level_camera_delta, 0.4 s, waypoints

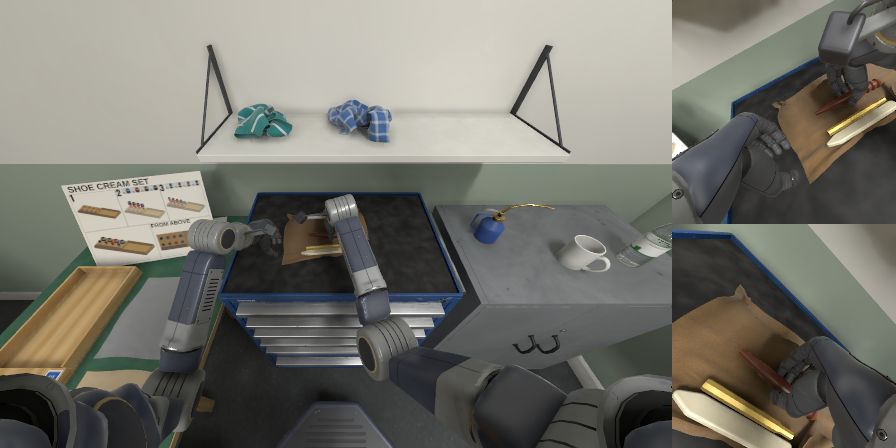R -17 572 510, 0 100 0, -14 0 99, 16, tips 17 29 124, 20 62 125, 4 60 125, -13 57 122, -28 57 110. L -181 531 419, 24 97 5, 0 5 -100, 31, tips 15 -24 125, 21 -70 125, 4 -70 125, -12 -70 121, -27 -72 109. Base. Head 0 46. Camera 1549, 0 72 70, 100 0 0

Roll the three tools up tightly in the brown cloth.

R501501500500480500485t500519494i500489496m500495498r500497499l500500500 L500500500t500500500i500500500r500500500l500500500 B500500500
